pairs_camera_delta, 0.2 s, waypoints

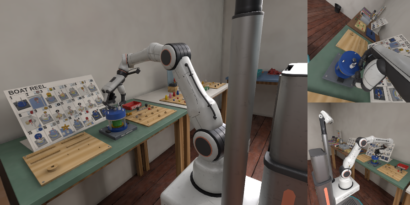R -221 33 978, 8 95 29, -76 25 -61, 12, tips 25 43 154, 26 90 157, 9 62 105, -14 57 94, -30 55 84. Base. Camera 426, -8 -95 -30

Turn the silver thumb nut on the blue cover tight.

position x=-13 y=+1 z=+2 rotation rx=-2.0 ry=-5.6 rz=+0.4 grip=-1 thumb thumb_x=+0 thumb_y=+1 thumb_z=+0 index index_x=-3 index_y=-2 index_z=+0 middle middle_x=+0 middle_y=+0 middle_z=-1 ring ring_x=+0 ring_y=+1 ring_z=+0 little little_x=+0 little_y=+0 little_z=+0 | base forward=+1 left=+0 turn_left=-0.1
